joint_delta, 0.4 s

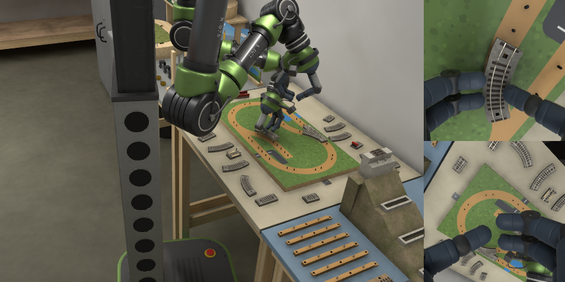R joints -40 -22 142 -38 -101 -124, 305 -120 1127, 0 0 -100, -87 50 0, 5, tips 0 -11 129, 12 10 131, -12 10 131. L joints -17 -10 92 34 -106 57, 316 85 891, -2 -1 -100, -79 -62 2, 16, tips 0 17 129, 12 -16 131, -12 -16 131. Torso joints 831. Base. Camera -113 -1082 1663, 17 82 -55, 98 -17 4

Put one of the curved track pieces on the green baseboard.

Rt500499500i500500500m500500500 L500502485498511492485t500493497i500504498m500505497 B500500500
